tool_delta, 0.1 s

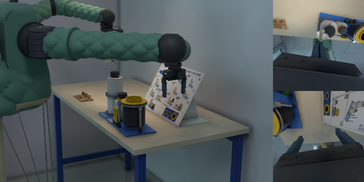R 187 516 2024, 0 100 0, 82 0 58, 110. L -159 372 2267, -1 100 1, 33 1 -94, 2. Base. Camera 697, 0 24 97, 100 0 0

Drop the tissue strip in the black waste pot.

R500500500500500500500 L509556490500500500498 B500500500
